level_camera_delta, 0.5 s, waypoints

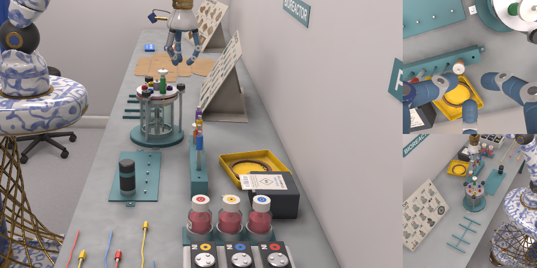R -47 357 1324, -1 100 -1, 69 1 73, 29, tips 0 -23 146, 19 11 147, -19 11 147. Base. Camera 668, 1 41 91, 100 -3 0

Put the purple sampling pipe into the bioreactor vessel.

R551563417500484500501t500500500i501500500m499500500 B500500500
